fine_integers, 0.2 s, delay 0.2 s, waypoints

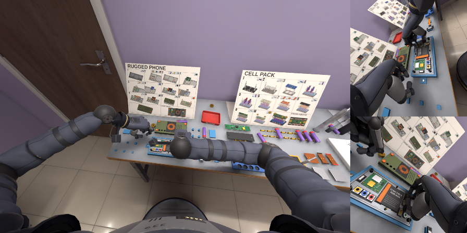R 429 -16 810, 6 -1 -100, 99 -12 6, 4, tips 17 33 106, 18 61 108, 6 43 74, -10 40 66, -22 39 60. L 452 154 842, 0 -1 -100, -40 92 0, 4, tips 18 -33 106, 18 -61 108, 6 -43 74, -10 -40 66, -21 -39 60. Base. Head 0 50. Camera 128 0 1378, 65 0 -76, 0 -100 0
42935,-1589,81013,23170,20601,583,447,1748,3279,10637,1792,6130,10778,629,4321,7408,-988,4010,6603,-2162,3905,5987,45220,15449,84249,6354,-30738,77,394,1778,-3338,10621,1789,-6131,10805,588,-4333,7384,-1005,-4010,6593,-2109,-3896,5968,0,0,0,12,8677

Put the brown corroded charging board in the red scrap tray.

43098,-1682,79818,23581,20024,669,456,1747,3338,10556,1749,6147,10781,643,4332,7338,-990,4011,6611,-2129,3953,5900,45214,15395,84179,6221,-30766,46,363,1778,-3346,10621,1786,-6067,10790,577,-4372,7362,-1010,-4069,6555,-2084,-3954,5962,0,0,-11,12,8658
